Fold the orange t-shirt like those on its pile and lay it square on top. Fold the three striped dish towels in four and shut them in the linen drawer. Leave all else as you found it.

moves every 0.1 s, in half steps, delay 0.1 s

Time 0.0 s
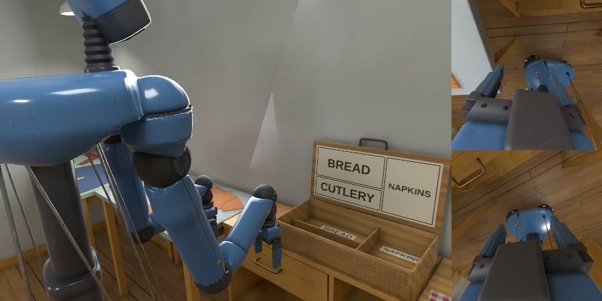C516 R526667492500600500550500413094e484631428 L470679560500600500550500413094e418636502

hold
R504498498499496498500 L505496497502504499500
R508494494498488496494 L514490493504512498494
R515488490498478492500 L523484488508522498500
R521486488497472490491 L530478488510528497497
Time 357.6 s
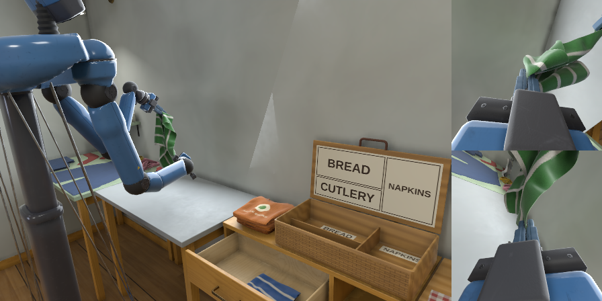C516 R429622662468515594562428532007e409605537 L411565690556567549453574452006e353595630

R519472488504496467500 L490508512
R519472488504496467500 L491508509499502498500
R517470489504496467500 L494508505
R517470489504498467500 L496508504
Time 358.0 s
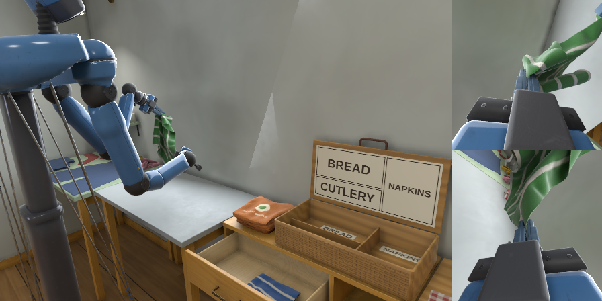C516 R433616660470520593540414531006e409605536 L410567692557567548453574452006e350596630

R519470488503498470500 L496510504
R519470488502500472500 L497510504499500498500
R519468488499506476500 L501510502496500497500
R519466488495516485500 L501514502496498496500
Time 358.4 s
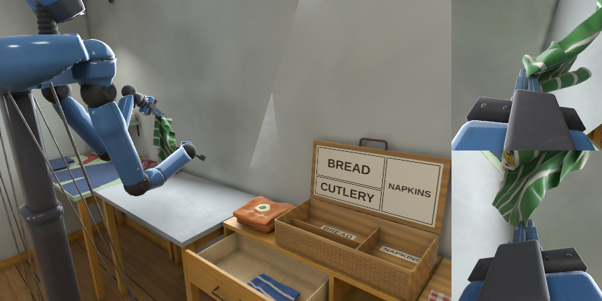C516 R437609657476525594520407530006e409606535 L409570693557567547454574451006e349597629

R521462489490526494500 L500518500495498494500
R523456488489532496500 L500522500495498494500
R523452488490532498500 L500526500493496495500
R523450488490532498500 L501530502493496495500
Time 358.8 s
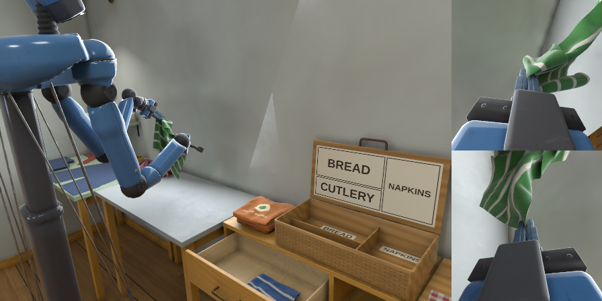C516 R442601655495532595523408532006e407606533 L409574693559566546458574447006e347598627

R526446489490532498500 L501532502495498494500
R527444491490532498500 L501532502494498492500
R526444494487532497500 L501532502494496492500
R524444495487532497500 L501530502495496494500
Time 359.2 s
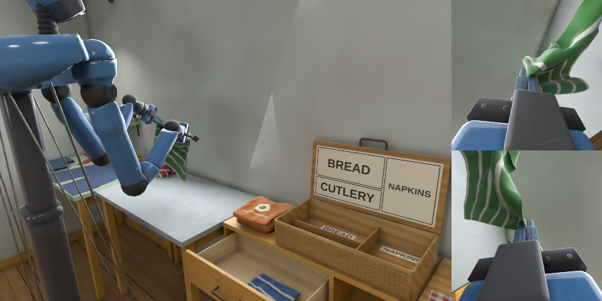C516 R448587652522541589530411534006e407605538 L410582693562565543464573442006e342601622

R522444496490532498500 L501528502495498494500
R520444499490532498500 L500528500493498495500
R518446505489532496500 L500524500493496495500
R515448508490532498500 L500520500492496493500
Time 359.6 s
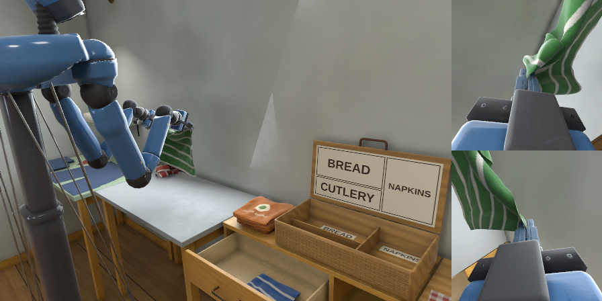C516 R452576652541546579536413532006e408602547 L410588694564565542468572438006e340603620

R512448512490532498500 L501518497490496489500
R510450515492534497500 L505514493489494487500
R508450516495534498500 L510512488489494487500
R508450516495534498500 L515514481489494487500
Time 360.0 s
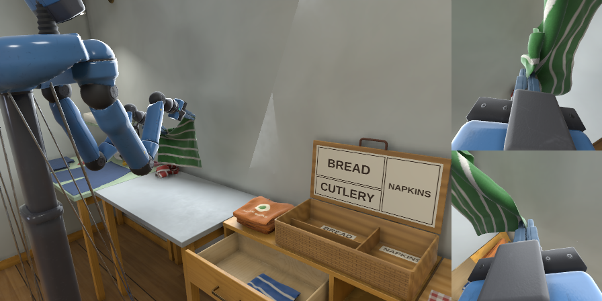C516 R455564655562550561544414527006e408593566 L411592692568562539477569431006e337604616

R509448518495534498500 L518512478488494486500
R507450523495532498500 L521512474487494487500
R506450526494532496500 L523512471488494488500
R505450529496532496495 L527510469489494487500
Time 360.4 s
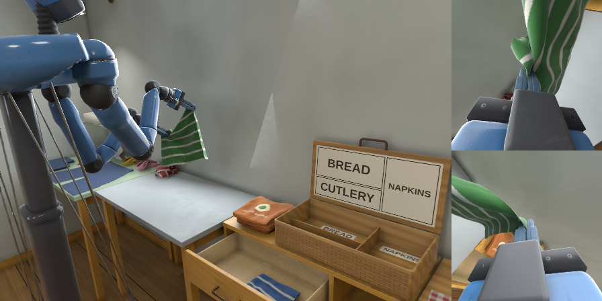C516 R457554660574551544548414520006e406584578 L415595688571559537486564425006e336605613

R502450530496532497500 L529508468488494486500
R501450533495534498500 L530506465488494486500
R501450533495532498500 L527506464488494488500
R500460527496524497500 L522504471490496489500
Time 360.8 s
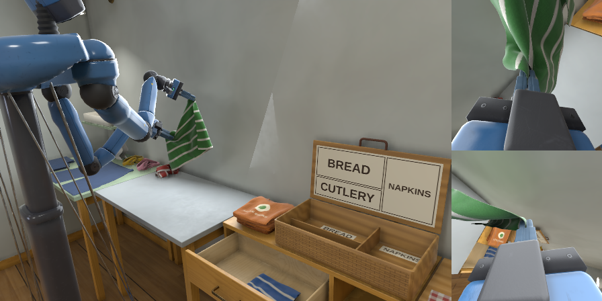C516 R458543667584551521550414510002e404567592 L422597680575555536496558419006e334606608

R498474519497516499500 L516502479494496492500
R500486509500508500500
R500494500 L503500496
hold
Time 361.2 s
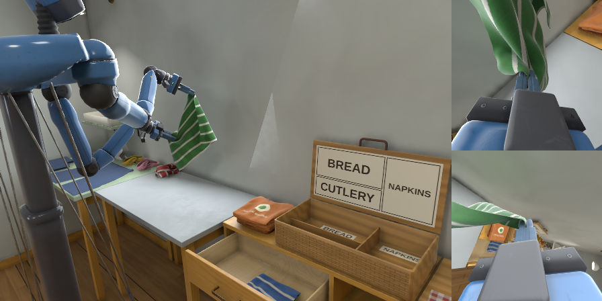C516 R457538670586550511550414506002e403555599 L425597677577553535501555416006e333607605

hold
R500500500
hold
hold
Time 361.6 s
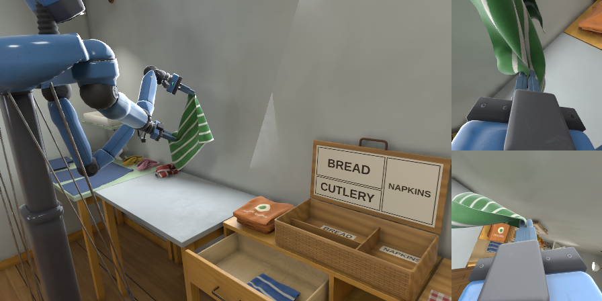C516 R457538670586550511550414506002e403555599 L425597677577553535501555416006e333607605

hold
L499498498500500500529
hold
hold
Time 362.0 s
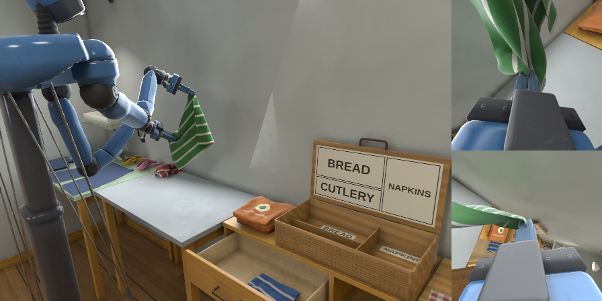C516 R457538670586550511550414506002e403555599 L425597677577553535501555416006e333607605

hold
hold
L500500500
hold
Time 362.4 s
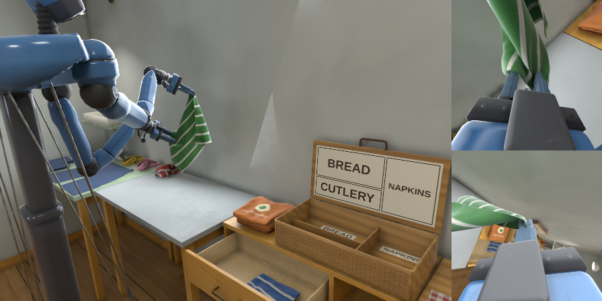C516 R457538670586550511550414506002e403555599 L425597677577553535501555416035e333607605

hold
hold
hold
hold
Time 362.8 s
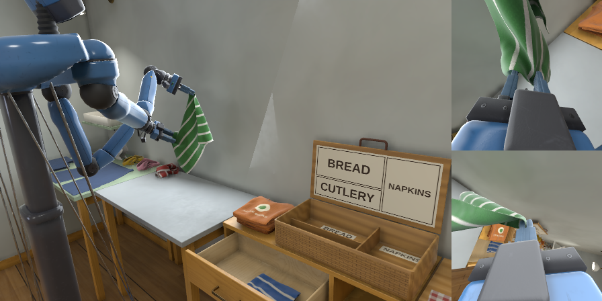C516 R457538670586550511550414506002e403555599 L425597677577553535501555416035e333607605

hold
hold
hold
hold
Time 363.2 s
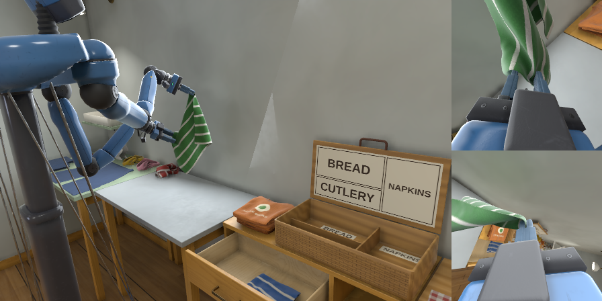C516 R457538670586550511550414506002e403555599 L425597677577553535501555416035e333607605

hold
hold
hold
hold
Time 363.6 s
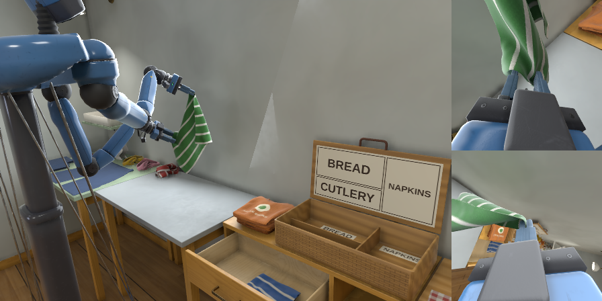C516 R457538670586550511550414506002e403555599 L425597677577553535501555416035e333607605

hold
hold
hold
hold
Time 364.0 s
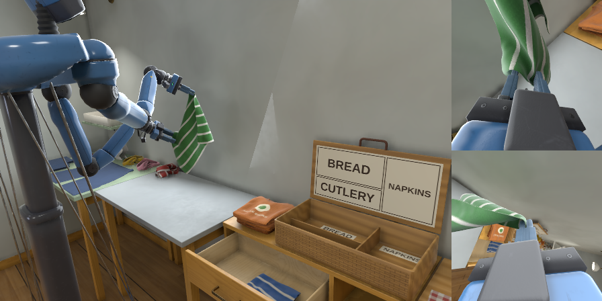C516 R457538670586550511550414506002e403555599 L425597677577553535501555416035e333607605

hold
hold
hold
hold
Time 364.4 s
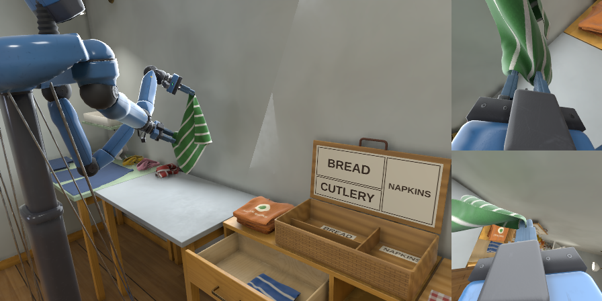C516 R457538670586550511550414506002e403555599 L425597677577553535501555416035e333607605

hold
hold
hold
hold
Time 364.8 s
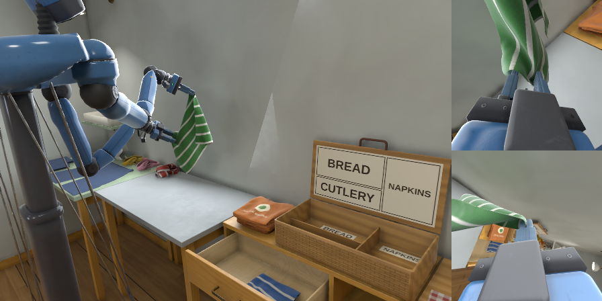C516 R457538670586550511550414506002e403555599 L425597677577553535501555416035e333607605

hold
hold
hold
hold
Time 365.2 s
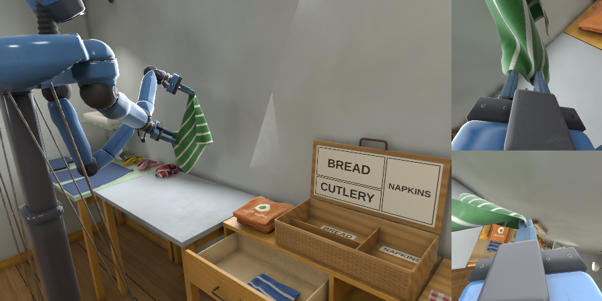C516 R457538670586550511550414506002e403555599 L425597677577553535501555416035e333607605

hold
hold
hold
hold
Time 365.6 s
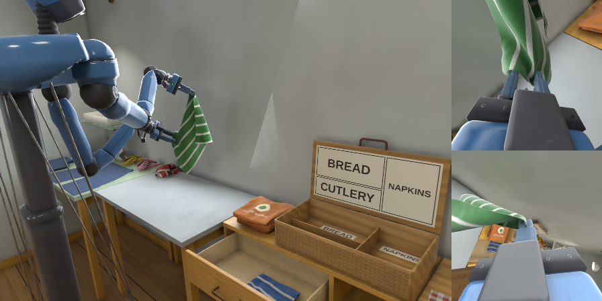C516 R457538670586550511550414506002e403555599 L425597677577553535501555416035e333607605

hold
hold
hold
hold
hold
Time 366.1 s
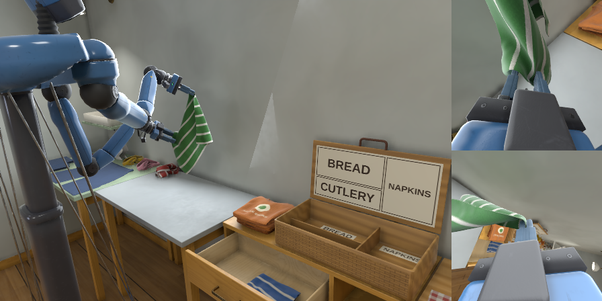C516 R457538670586550511550414506002e403555599 L425597677577553535501555416035e333607605

hold
hold
hold
hold
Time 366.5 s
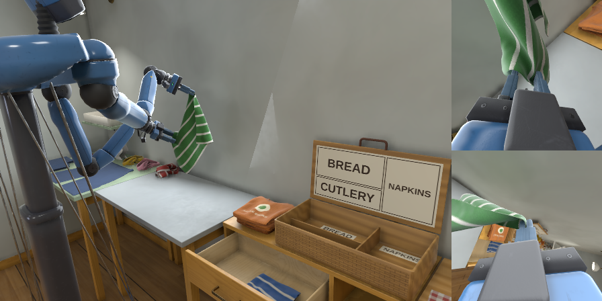C516 R457538670586550511550414506002e403555599 L425597677577553535501555416035e333607605

hold
hold
hold
hold
L495496498
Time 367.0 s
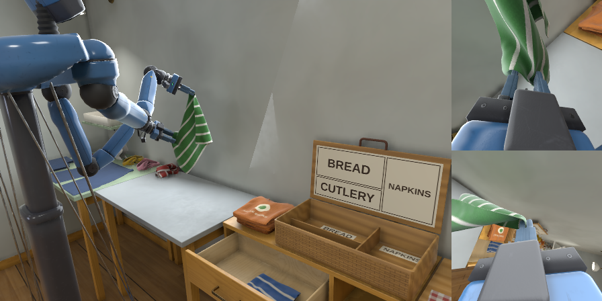C516 R457538670586550511550414506002e403555599 L425597677577553535501555416035e333607605

L484486495496496497500
L472476489493490495500
L458468483489484492500
L453468477486480489497
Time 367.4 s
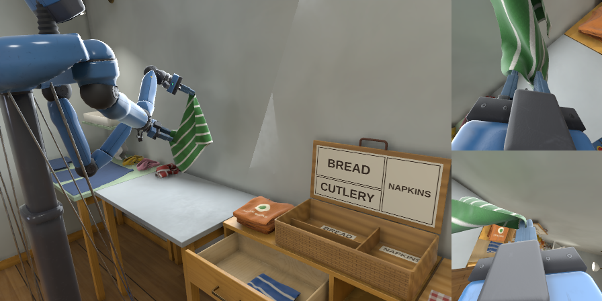C516 R458538670586550511550414506002e403555599 L419592675576552538509550414035e330608603

L461478475484478486500
L472498476484476486500
L488520470484476486500
L498538465485478483500
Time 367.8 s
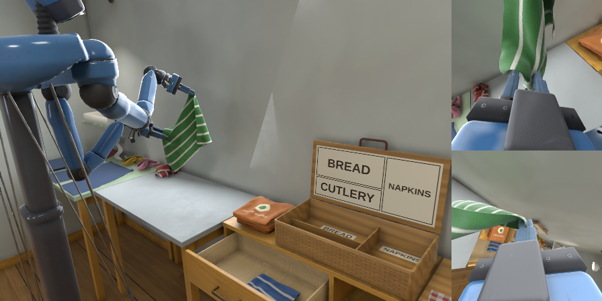C516 R457538670586550511550414506002e403555599 L412592669574549546529537412032e323609594

L506550463485480483500
L511554463486480485497
L515556463487480487500
L517554462484482486500
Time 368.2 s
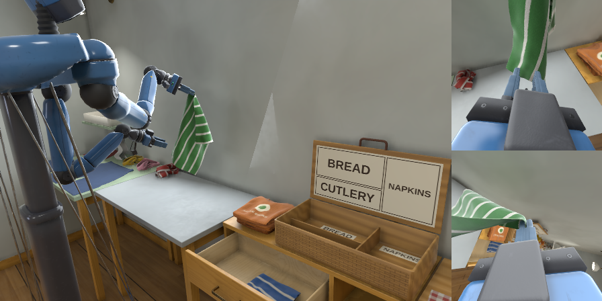C516 R457538670586550511550414506002e403555599 L415604661572545552547523415029e313608586

L522548462483480484500
L525542465488478484500
L525530470495476485500
L525518474502474486500
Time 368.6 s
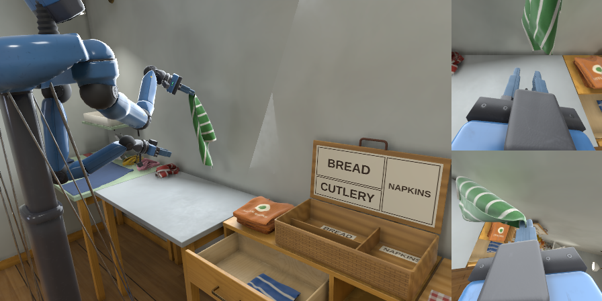C516 R457538670586550511550414506002e403555599 L420613653568542560563509423029e308607587

L528514475508472485500
L530512474510472484500
L530510476511474486500
L532508480511474486500
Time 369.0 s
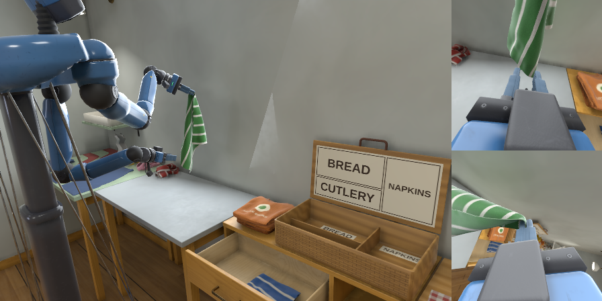C516 R457538670586550511550414506002e403555599 L426616648559531574577507436029e312608591

L535504480510472484500
L535502480508474485500
L529502486506480490500
L518500491504488494500
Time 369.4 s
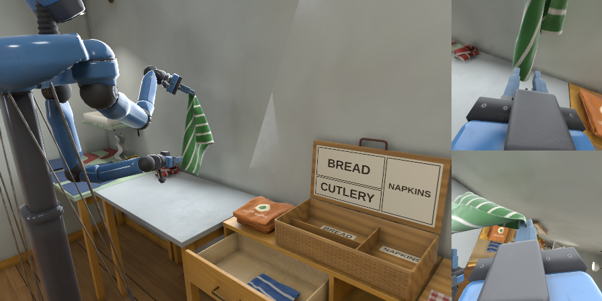C516 R457538670586550511550414506002e403555599 L433617644546519587588502453029e325608593

L507498496503494496500
hold
hold
hold
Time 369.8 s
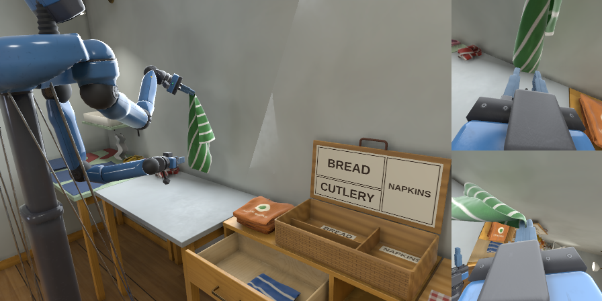C516 R457538670586550511550414506002e403555599 L435617643542517589590500457029e330608593

hold
hold
hold
hold
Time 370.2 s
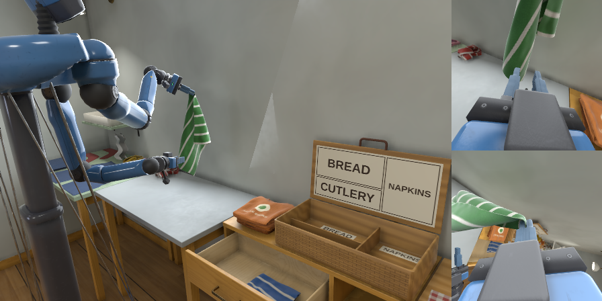C516 R458538670586550511550414506002e403555599 L435617643542517589590501457029e330608593

hold
hold
hold
hold
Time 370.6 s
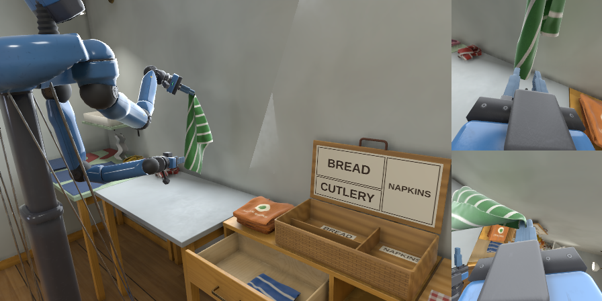C516 R457538670586550511550414506002e403555599 L435617643542517589590501457029e330608593

hold
hold
hold
hold
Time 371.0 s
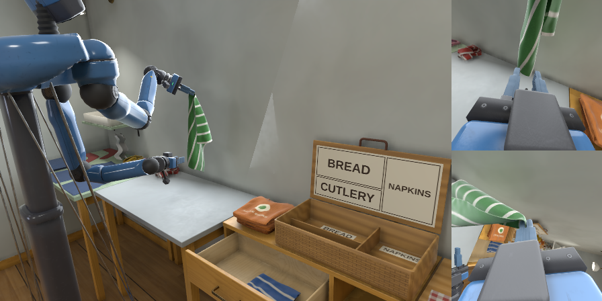C516 R458538670586550511550414506002e403555599 L435617643542517589590501457029e330608593

hold
hold
hold
hold
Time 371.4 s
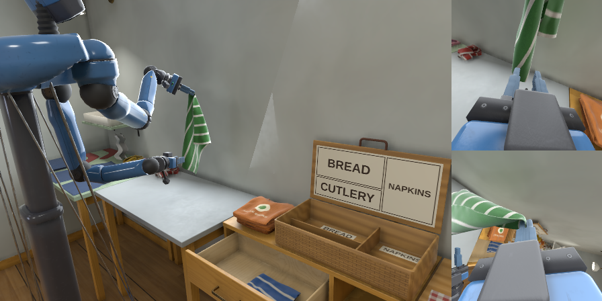C516 R457538670586550511550414506002e403555599 L435617643542517589590501457029e330608593

hold
hold
hold
hold
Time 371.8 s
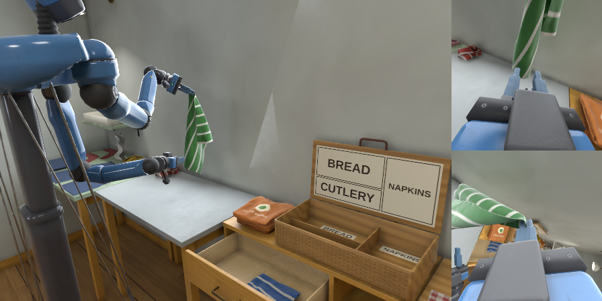C516 R457538670586550511550414506002e403555599 L435617643542517589590501457029e330608593

hold
hold
hold
hold
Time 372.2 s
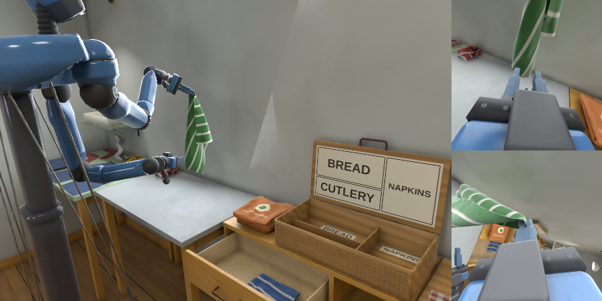C516 R457538670586550511550414506002e403555599 L435617643542517589590501457029e330608593

hold
hold
hold
hold
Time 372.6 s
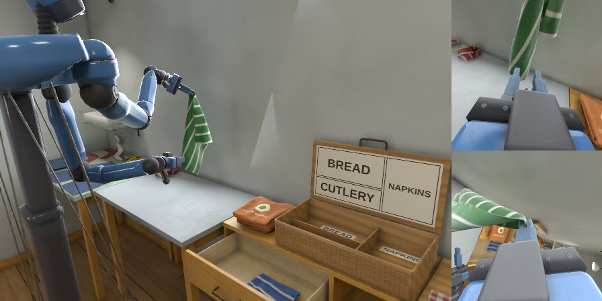C516 R457538670586550511550414506002e403555599 L435617643542517589590501457029e330608593

hold
hold
hold
hold
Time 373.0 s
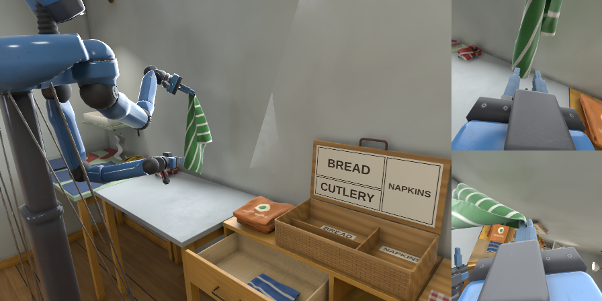C516 R457538670586550511550414506002e403555599 L435617643542517589590501457029e330608593

hold
hold
hold
hold
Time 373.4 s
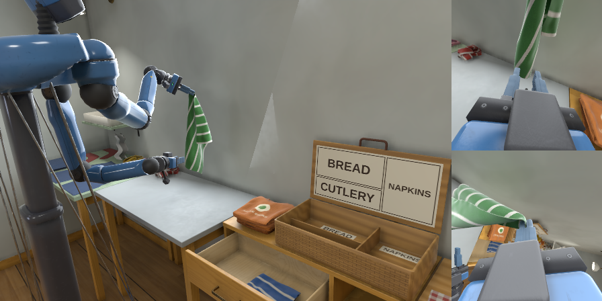C516 R457538670586550511550414506002e403555599 L435617643542517589590501457029e330608593

hold
hold
hold
hold
